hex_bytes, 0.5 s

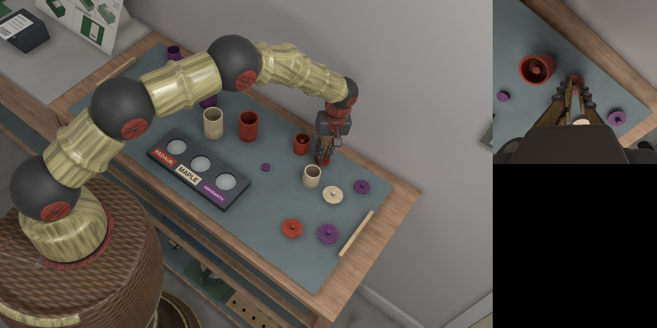R 277 1177 840, -1 100 0, 100 1 3, 12. Base. Camera 1232, 3 83 56, 100 -3 0

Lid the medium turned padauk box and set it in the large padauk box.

8387B0639800800800FFF800800800
